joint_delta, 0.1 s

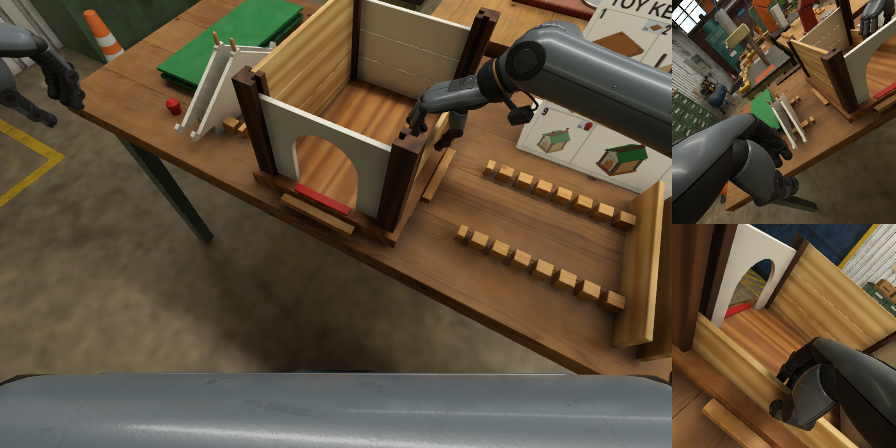R joints 47 72 -50 109 99 -53 -27, 561 -177 91, -2 4 -100, 40 92 3, 23, tips 17 27 124, 25 67 125, 6 66 125, -14 66 121. L joints -7 74 28 125 87 -79 3, 477 382 241, 0 0 -100, -91 42 0, 22, tips 17 -27 124, 25 -66 125, 6 -66 124, -14 -66 121. Torso joints 628. Base. Head 0 60. Camera 117 0 546, 50 0 -87, 0 -100 0

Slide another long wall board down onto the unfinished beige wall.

R506506508505507491505500t500499500i500500500m500500500r500500500 L499499501500500500500500t500500500i500500500m500500500r500500500 B500500500
